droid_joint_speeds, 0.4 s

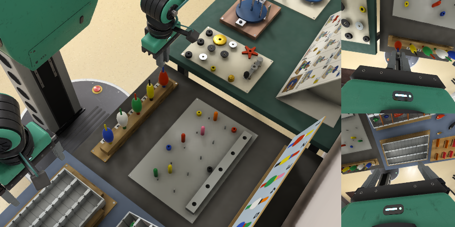R joints 114 69 -89 119 -71 106 -127, 452 -343 1063, 0 0 -100, 0 -100 0, 110. L joints 95 42 -92 135 93 -89 93, 385 131 908, 0 0 -100, 0 -100 0, 14. Torso joints 540. Base. Camera 858 -423 1797, -33 41 -85, 79 61 -2

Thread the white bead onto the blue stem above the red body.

[0.00, 0.00, 0.00, 0.00, 0.00, 0.00, 0.00, 0.00, -0.05, 0.00, -0.04, 0.00, -0.08, 0.03, 0.00, 1.00, 0.000, 0.000, 0.000, 0.000]
